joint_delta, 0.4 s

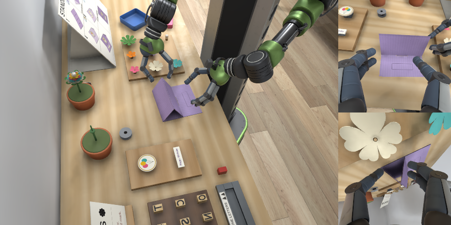R joints -19 -40 115 -24 -42 -79, 293 -121 845, 31 53 -79, -59 76 27, 51, tips 0 -33 145, 12 36 147, -12 35 147. L joints -9 -32 109 61 -77 23, 315 33 882, 56 -50 -67, -67 -74 -1, 80, tips 0 49 145, 12 -48 147, -12 -48 146. Torso joints 736. Base. Camera 861 269 1564, -50 -30 -81, -55 83 4

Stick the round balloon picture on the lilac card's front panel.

R532524597544357290498t500500500i500498500m500498500 L553690434472350722501t500500500i500500500m500500500
